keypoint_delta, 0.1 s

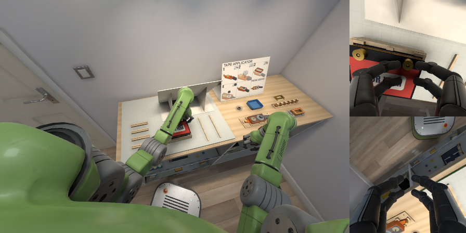R 435 653 257, 0 100 0, -94 0 34, 15, tips 19 -15 146, 18 16 147, -18 15 147, -18 -16 146. L 54 670 426, 0 100 -1, 90 0 43, 26, tips 18 21 131, 18 -21 131, -18 -19 130, -18 19 130. Base. Head 16 54. Camera 746, 0 81 58, 100 0 0

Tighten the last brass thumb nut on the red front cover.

Rt500500500i500499500m500500500 L500500500504500502496500498t500501500i500500500m500498500r500502500
